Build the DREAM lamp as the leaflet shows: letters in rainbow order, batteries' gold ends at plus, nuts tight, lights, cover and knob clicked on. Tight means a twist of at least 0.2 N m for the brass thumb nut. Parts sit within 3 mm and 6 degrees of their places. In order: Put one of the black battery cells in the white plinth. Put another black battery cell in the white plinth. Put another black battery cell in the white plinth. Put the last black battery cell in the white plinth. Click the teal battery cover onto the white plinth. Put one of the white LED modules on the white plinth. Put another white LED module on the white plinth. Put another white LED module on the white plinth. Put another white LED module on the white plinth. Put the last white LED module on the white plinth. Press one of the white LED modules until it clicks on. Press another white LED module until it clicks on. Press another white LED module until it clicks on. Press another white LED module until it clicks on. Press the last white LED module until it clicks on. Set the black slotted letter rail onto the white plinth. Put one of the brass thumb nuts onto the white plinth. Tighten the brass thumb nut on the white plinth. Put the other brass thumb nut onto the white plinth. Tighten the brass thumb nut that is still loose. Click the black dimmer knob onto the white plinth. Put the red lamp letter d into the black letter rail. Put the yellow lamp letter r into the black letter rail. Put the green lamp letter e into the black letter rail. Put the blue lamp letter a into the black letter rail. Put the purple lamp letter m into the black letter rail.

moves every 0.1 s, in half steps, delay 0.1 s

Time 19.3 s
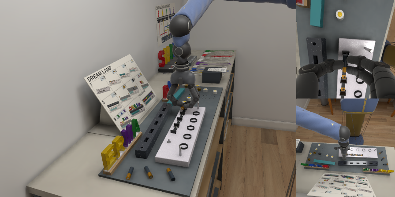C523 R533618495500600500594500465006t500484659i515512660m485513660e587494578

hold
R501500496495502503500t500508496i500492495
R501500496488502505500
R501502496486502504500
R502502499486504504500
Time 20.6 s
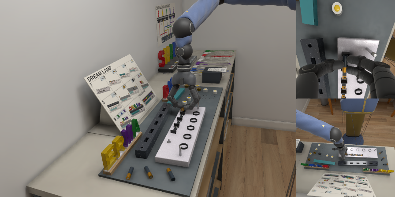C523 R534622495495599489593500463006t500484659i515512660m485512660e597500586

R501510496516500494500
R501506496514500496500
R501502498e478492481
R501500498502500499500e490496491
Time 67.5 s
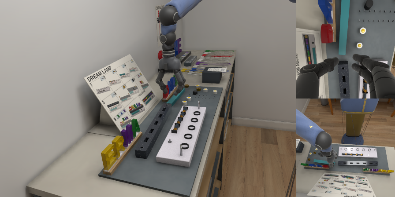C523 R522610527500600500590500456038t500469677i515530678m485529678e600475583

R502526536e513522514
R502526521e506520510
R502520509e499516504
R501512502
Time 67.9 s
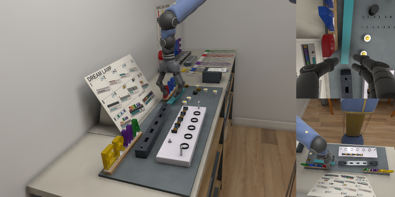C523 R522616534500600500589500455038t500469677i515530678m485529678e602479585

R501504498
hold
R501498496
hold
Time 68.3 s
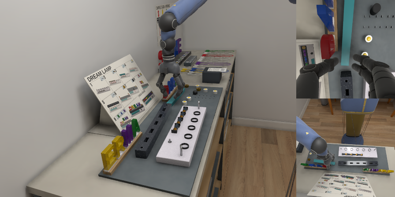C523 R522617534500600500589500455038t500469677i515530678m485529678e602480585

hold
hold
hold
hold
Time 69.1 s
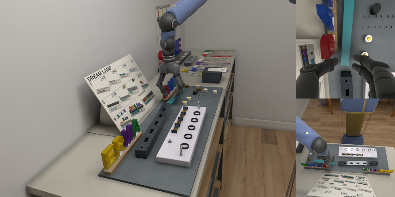C523 R522617534500600500589500455038t500469677i515530678m485529678e602480585

hold
hold
hold
hold
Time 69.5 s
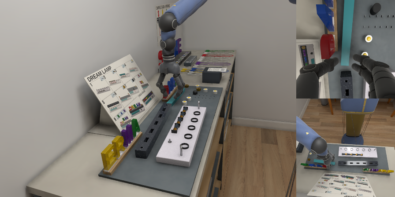C523 R522617534500600500589500455038t500469677i515530678m485529678e602480585

hold
hold
hold
hold
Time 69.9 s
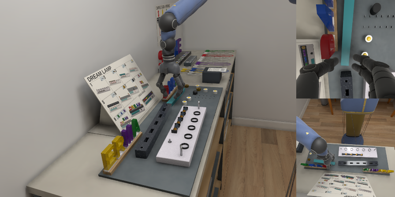C523 R522617534500600500589500455038t500469677i515530678m485529678e602480585

hold
hold
hold
hold
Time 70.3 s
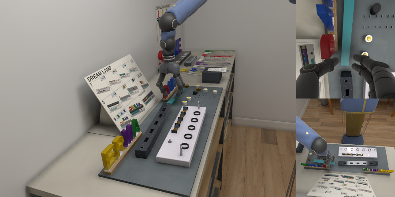C523 R522617534500600500589500455038t500469677i515530678m485529678e602480585

hold
hold
hold
hold
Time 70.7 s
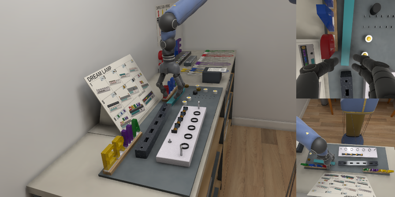C523 R522617534500600500589500455038t500469677i515530678m485529678e602480585

hold
hold
hold
R501506498
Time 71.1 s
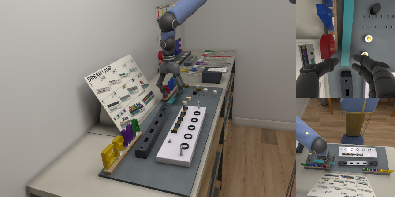C523 R522617534500600500589500455038t500469677i515530678m485529678e602480585

R499518498
R499530498
R501536498
R503530497
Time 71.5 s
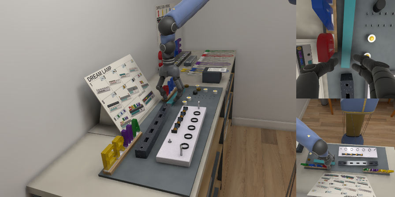C523 R522623534500600500589500455038t500469677i515530678m485529678e600484585

R503518497
R501506498
hold
hold
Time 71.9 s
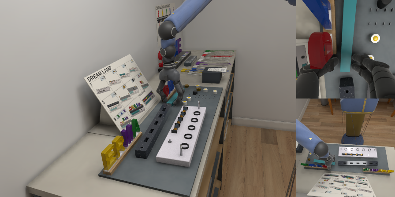C523 R522626534500600500589500455038t500469677i515530678m485529678e599485585

Rt500504500i500495500m500496500
Rt500505500i500494500m500495500
Rt500505500i500494500
Rt500505500i500495500m500495500
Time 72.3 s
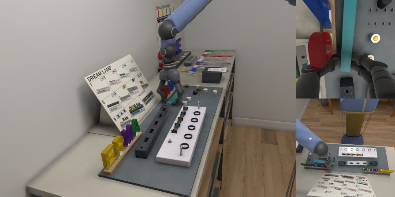C523 R522626534500600500589500455029t500473677i515525678m485525678e599486585

Rt500501500i500499500m500499500
Rt500513495i500489496m500491497
Rt500526489i500479492m500481493
Rt500530486i500476490m500478491
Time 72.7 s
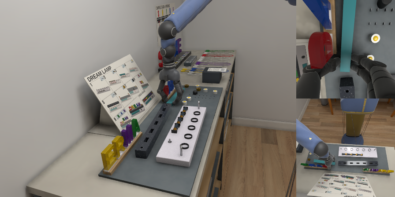C523 R522626534500600500589500455024t500476676i515523678m485523677e599486585

Rt500527487
Rt500527488i500476491m500478492
hold
hold
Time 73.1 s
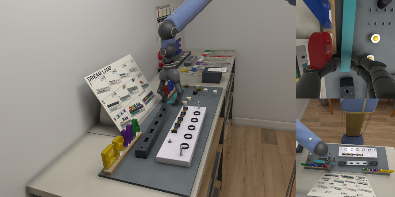C523 R522626534500600500589500455023t500477675i515523678m485523677e599486585

hold
R502482494t500526488
R501464488i500477491e504482499
R499442466t500526489e496468491
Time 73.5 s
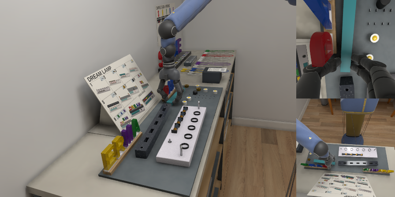C523 R522624534500600500589500455024t500477675i515523678m485523677e600485585

R499432437500498500500e485464481
R499434410500496500500e469466470
R498446391e453472460
R495458384501496498500e443478453
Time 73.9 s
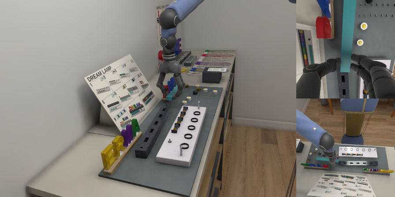C523 R521610516499600500590501457024t500477676i515523678m485523677e594475579

R495468380501494498500e436486447
R497476379e437488445
R497482379498496499500t500525489m500479492e436494440
R498488377498496499500e433498435
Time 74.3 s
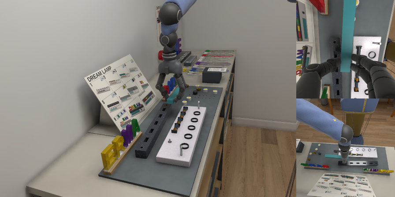C523 R520605491500600500592500460024t500477676i515523678m485523677e580472566

R498496377500494500500
R497506379
R497514385500496500500
R498522406498496499500e446526441
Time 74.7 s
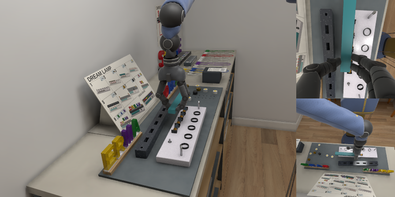C523 R519606469500600501593500462024t500477676i515523678m485523677e568472554

R499528431e459524453
R501528461
R502522484
R501512496
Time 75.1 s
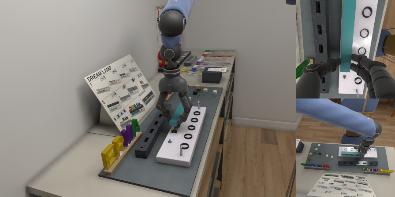C523 R519612456500600500593500464024t500477676i515523678m485523677e559477543

R501504498
R501500496
hold
hold
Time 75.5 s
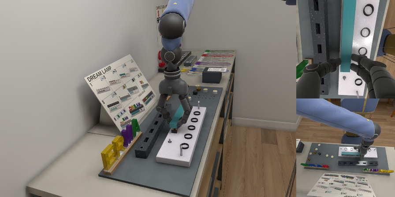C523 R519613456500600500593500464024t500477676i515523678m485523677e558479543

hold
hold
R505500497505498505500
R507502496507498510500
R509502492510500515500
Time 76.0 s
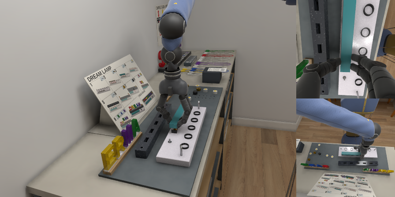C523 R519614456498600502594503465024t500477676i515523678m485523677e557478542

R509502492510500515500
R509502492511500513500
R508502494509500513500
R505504495506500510500
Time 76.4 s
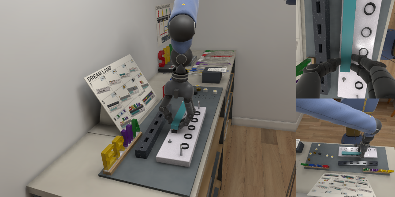C523 R520615455488599508593514465024t500477676i515523678m485523677e555477538

R504508499503500505500
R505506504
R504502507
R503498505498500501500
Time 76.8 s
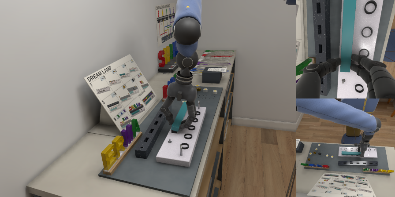C523 R521616456484598510592519465024t500477676i515523678m485523677e554478537

R503498503495500503500
R499498504
R493498504501500498500
R489500503497500489500e504504507
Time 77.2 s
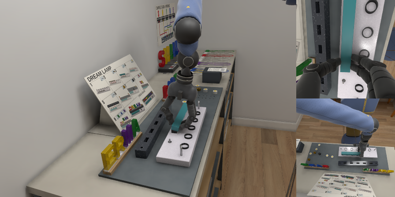C523 R520616456483598507592519465024t500477676i515523678m485523677e556478540

R491502502493500479500
R494504500492500477500
R494506500492500477500
R498510499494500484500
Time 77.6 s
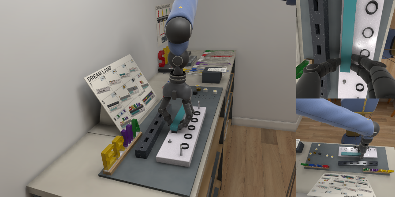C523 R519617456496600502593504464024t500477676i515523678m485523677e557481542

R501508498498500491500
R502504499
hold
hold
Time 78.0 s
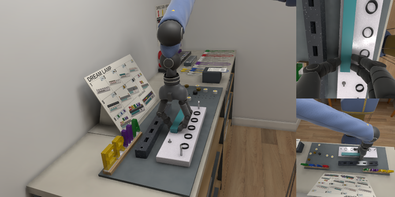C523 R519619456502600500593498464024t500477676i515523678m485523677e556483542

hold
R502508499
R502520499
R501524498
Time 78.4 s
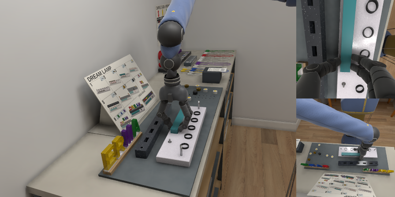C523 R519620456502600501593498464023t500477675i515523678m485523677e556483542

R502530499t500527487
R502532501t500528487i500476491m500478492
R502528501t500531485i500474490m500476491
R502518501t500533484i500472489m500473490
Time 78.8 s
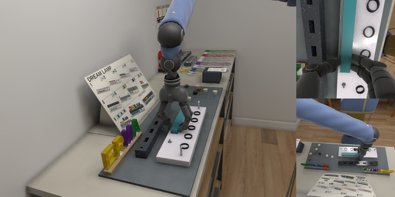C523 R519621456502600501593498465023t500477674i515523677m485523676e556484542

R502506501t500534484i500471489e500502500
R502496501e502494501
R502488501e505492505
R504488499e503494503
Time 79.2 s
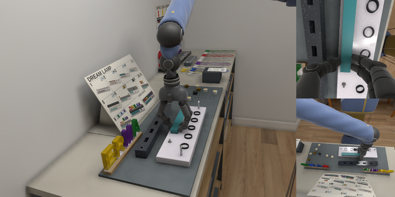C523 R519620456503600500593498465023t500478675i515523678m485523677e556483542

hold
R502490499t500532484i500472488m500474489
Rt500530485i500474489m500476490
Rt500523491i500480493m500482494
R502494499t500508497i500493498m500494498
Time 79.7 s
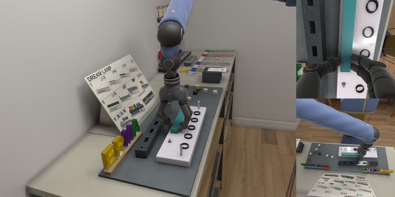C523 R519620456502600501593498464023t500477675i515523678m485523677e556483542

R502496499t500499500i500501500m500501500
Rt500498500i500502500m500502500
Rt500498500i500503500m500503500
Rt500497500i500504500m500504500
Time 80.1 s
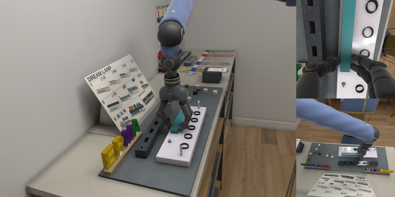C523 R519619457502600501593498464029t500474676i515525678m485525678e556482542

R501498498m500503500
hold
Rt500499500i500502500m500501500
R501496498t500503501i500496500m500497501
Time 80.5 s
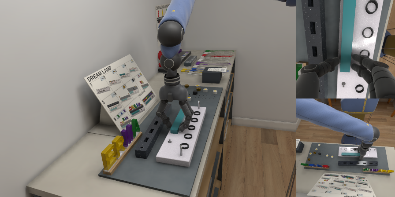C523 R519619457502600501593498464035t500471676i515528678m485528678e556482542

R501482502t500503500i500496499m500497500
R504468514t500515495i500487496m500488497
R514456546500498500500t500505499i500496499m500496499
R525454580500496500500t500512496i500491497m500490497
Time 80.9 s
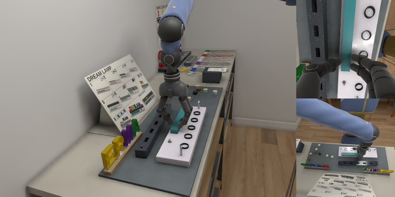C523 R520615459502600501594498465018t500480674i515520676m485521677e558480544

R530460606499496502500t500493503i500504502m500504502e579466587
R534470616499496502500i500505502e588472592
R533480619500496500500m500506502e591486590
R533488619500496500500e594494587
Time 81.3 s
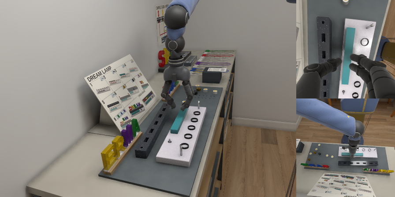C523 R527607486501600500595499468025t500475677i515523678m485523678e579473566

R533496619502496501500e594500581
R534502622502496501500e593506574
R534510620502494501500e594514570
R532516615e590516563
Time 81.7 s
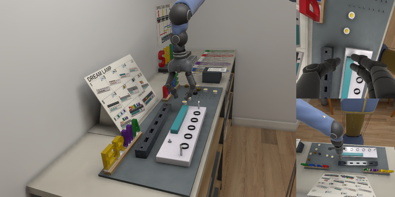C523 R534608512500600500596500472027t500475677i515524678m485524678e600473582

R528526597502496501500
R522534575e556540543
R513532543e533552530
R506524516e515546519
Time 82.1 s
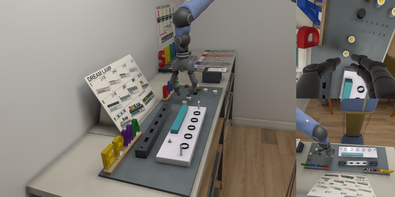C523 R539614529500600500596500473027t500475677i515524678m485524678e611478590

R500514500
R501506498
R501500496
hold
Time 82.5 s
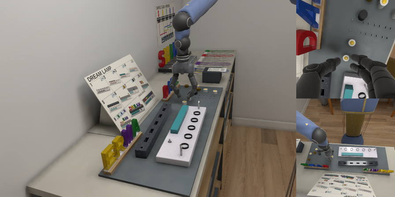C523 R539618530500600500596500473027t500475677i515524678m485524678e612484592

hold
R501498498
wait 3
R501506498
R499516498500498500500
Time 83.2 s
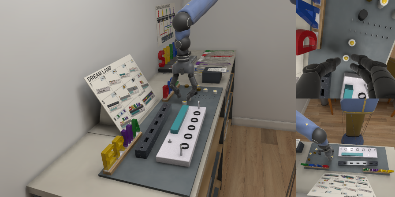C523 R539618530500600500596500473027t500475677i515524678m485524678e612484592

R499528498
R499532496
R501528496
R503518497
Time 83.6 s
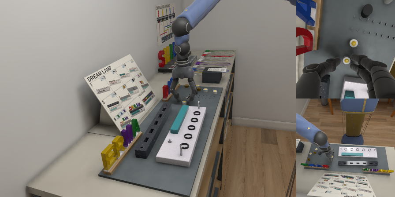C523 R538625530500600500597500474027t500475677i515524678m485524678e610488592

hold
hold
hold
R501498498t500505500i500495500m500495500
hold
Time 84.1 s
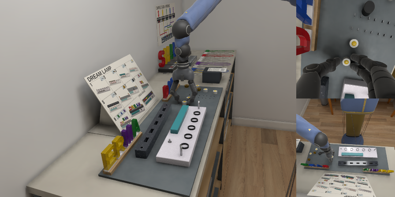C523 R539626530500600500597500474027t500475677i515524678m485524678e610489592

Rt500505500i500495500m500495500
Rt500505500i500495500m500495500
Rt500507497i500495498m500494498
Rt500517492i500488495m500487494
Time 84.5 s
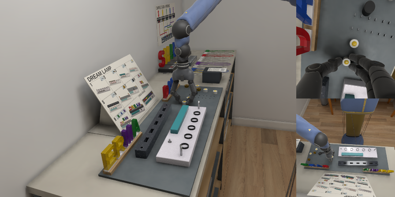C523 R539626530500600500597500474015t500480677i515518678m485519679e610489592

Rt500516493
Rt500515493i500490496m500486494
Rt500517493i500489496m500484494
Rt500518492i500488495m500483494
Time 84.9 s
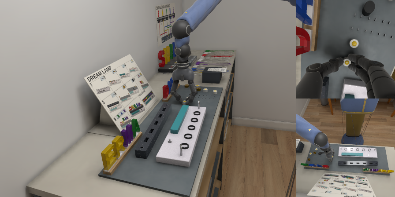C523 R539626530500600500597500474011t500483675i515515677m485518677e610489592

hold
hold
R500480494
R499460483
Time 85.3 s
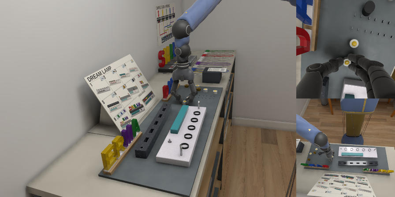C523 R539626530500600500597500474011t500483675i515515676m485518678e610488592

R495444453e482468484
R488436418t500517493i500489496e457462469
R483440391e437464457
R483454379501498498500e424476447
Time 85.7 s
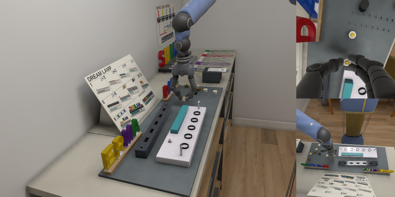C523 R537616521499600500597501474011t500483675i515515676m485518678e605483588

R482466372t500520491i500486495m500480492e417482441
R483474368498498499500t500516493i500489496m500484494e415488434
R483478370t500515493i500490496e416490428
R483482368498498499500e414496422
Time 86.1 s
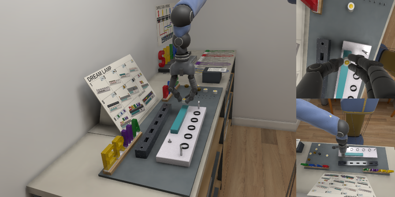C523 R533608494500600501597500475011t500483675i515515677m485518678e587477575

R483486368t500515494m500485494e416498416
R483490368500498500500
R483496368
R483502368
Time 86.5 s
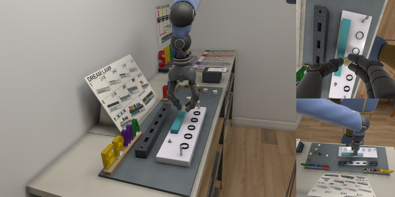C523 R529606467500600501597500476011t500483676i515515677m485518678e568476555

R483508368498498501500t500514494i500491497e429516399
R482514372t500515493m500484494e435518398
R486522388t500518492i500489496m500483493e445528409
R490532412t500520491i500487495m500481492e458532430
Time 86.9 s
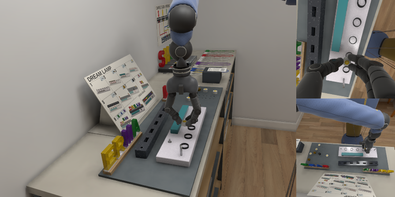C523 R525608439500600500597500477011t500483676i515515677m485518678e552478533

R494530448t500521490i500486494m500480491e475530457
R498524477t500518492i500488495m500482493
R500514492t500517492m500483493
R503508497500498500500t500513495i500492497m500486495
